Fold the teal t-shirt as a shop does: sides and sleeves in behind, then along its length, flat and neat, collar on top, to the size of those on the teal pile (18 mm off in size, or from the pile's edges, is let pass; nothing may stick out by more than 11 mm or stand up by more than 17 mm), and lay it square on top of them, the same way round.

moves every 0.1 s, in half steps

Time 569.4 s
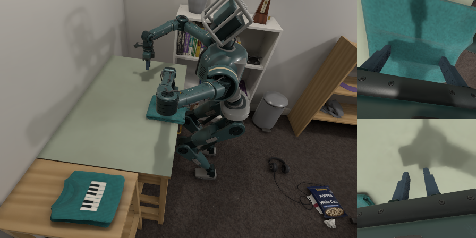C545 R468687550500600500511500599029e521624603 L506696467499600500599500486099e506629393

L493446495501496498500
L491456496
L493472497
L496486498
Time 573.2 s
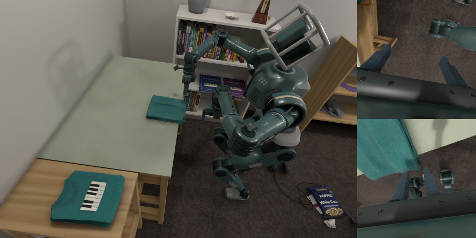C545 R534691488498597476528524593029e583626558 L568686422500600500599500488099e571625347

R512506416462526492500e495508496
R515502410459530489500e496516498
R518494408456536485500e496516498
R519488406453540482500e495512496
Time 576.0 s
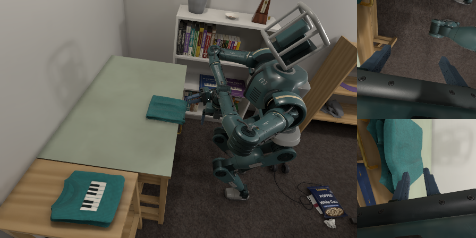C545 R537690474406532491469406489029e577648550 L568686422500600500599500488099e571624347

R525520548489532491500e498508495
R524516541490526493500e499506493
R520512535493522495500e499506497
R517508527495518496500e499506497
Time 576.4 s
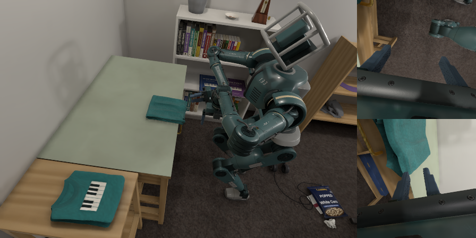C545 R542693483407536506464407501029e577649549 L568686422500600500599500488099e571624347

R512504518497514497500e499506497
R508504512498508499500e499502497
R504502506500504500500
hold
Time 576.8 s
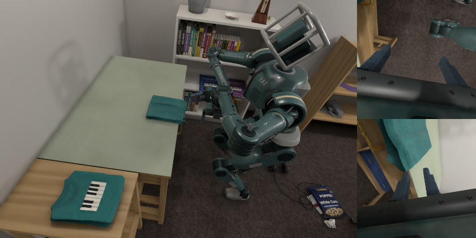C545 R544694485408537511463407504029e577650548 L568686422500600500599500488099e571624347

hold
hold
R499502502500500500540 L490500502501500503492
R498504499499500502540 L481500505500500504500
R498504499499500502540 L475500507500500504491
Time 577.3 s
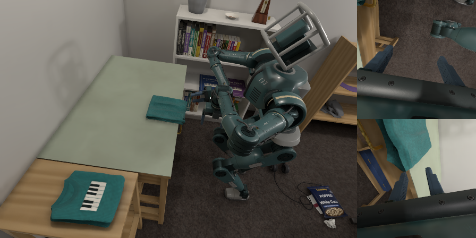C545 R544694485408537511463407504042e577650548 L566686423499600501599501488091e571624348

R500504500499500502540 L473502508499500506500
R500504500501500503534 L472502510501500507500
R500504500 L469502511500500509500
R498504499 L467500512500500509500
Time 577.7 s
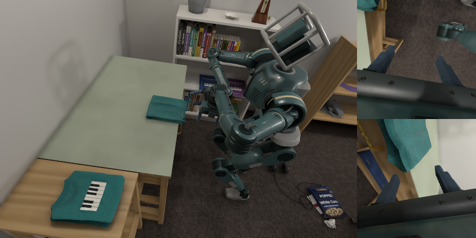C545 R543695485407536511465407504078e577651548 L560686425494600501599506488084e569625349

R498506499499500502500 L465502511502500512500
R500508500 L465502511502500512500
R500506500501500503500 L467502512501498513500
R498506499500500504500 L468502514502500516500
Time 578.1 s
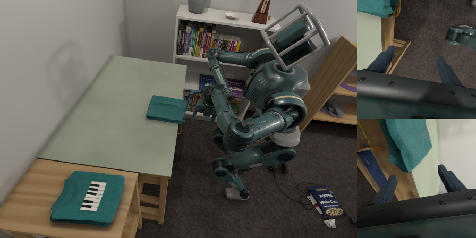C545 R543697485407534511466406504085e577652547 L552687427485599501598515489084e567625352

R499506497 L468504514503500519500
R501508498501500503500 L469506515504500521500
R500508500501500503500 L473506517503500523500
R498506499501500503500 L478508516501500527500
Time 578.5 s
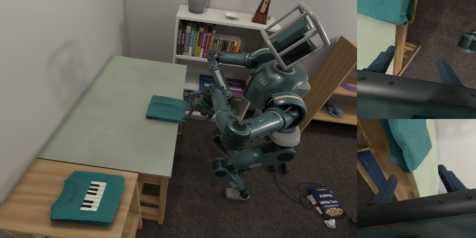C545 R543698484406532511468405504085e577654546 L546688431470595504595530489084e566626354

R498506499500500504500 L480510515503500529500
R500508500 L484512517504500532500e488504517
R500508500 L486512518503500534500
R498508499501500503500 L488512517503500534500
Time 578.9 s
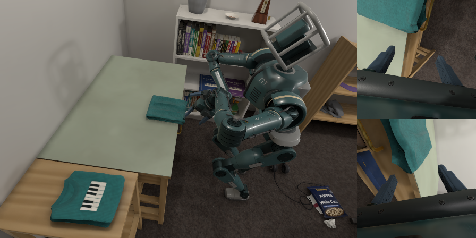C545 R543699484405530511470405503085e577655546 L542690434449586506585551490084e563627358

R499508497500500504500 L491514516505500535500
R499506497 L493514517505500535500
R500506500499500502500e506514502 L495516517503500534500
R498508499501500503500e508520506 L495516515503500534500
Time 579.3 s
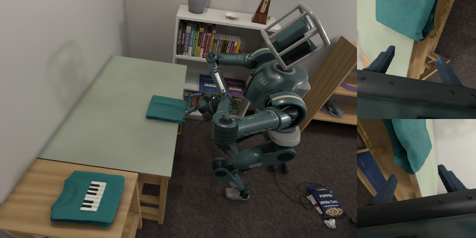C545 R543701484404528511473404503085e577657545 L541694438429570508570571492084e559633364

R498508499500500504500e509522504 L494516513504500532500
R498506499e510520502 L494516513503502529500
R500506500501500503500e511520505 L495518511503502528500
R500506500501500503500e509518504 L495518511502500525500
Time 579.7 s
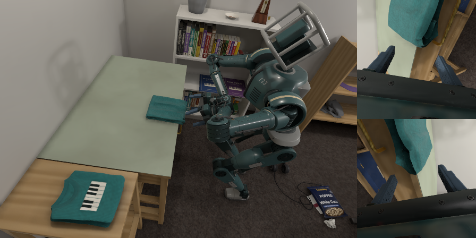C545 R542702484404525511475403503085e579661546 L540697441416553510552585494084e557640372

R500506500501500503500e509518504 L496518509502500525500
R498506499e509518504 L496516509503500523500
R498506499499500502500e511518505 L497516507502500520500
R498504499498500504500e511516505 L497516507501500518500
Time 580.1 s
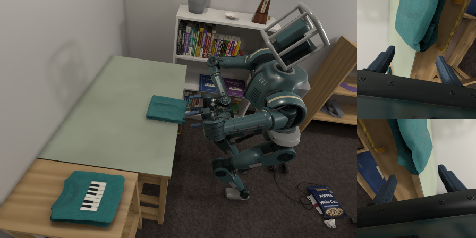C545 R542704484403524511477403503085e581665547 L539701442408538511537593496084e555647378

R500506500e510516502 L498516506501500518500e502532516
R500506500501500503500e506512501 L498514506502500516500e505538509
L498512506502500516500e506536507
R500502500501500503500 L498512506501500513500e507532505
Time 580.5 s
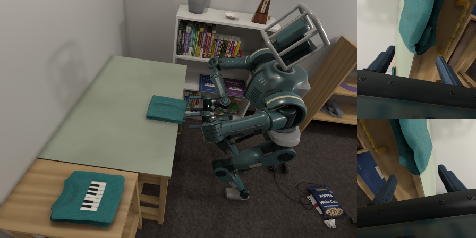C545 R542705484403522511478402503085e582668547 L538704444404526511526597497084e556654381

R500504500e507512503 L498510504502500512500e508526501
Re509512504 L499506502
R500500500
hold
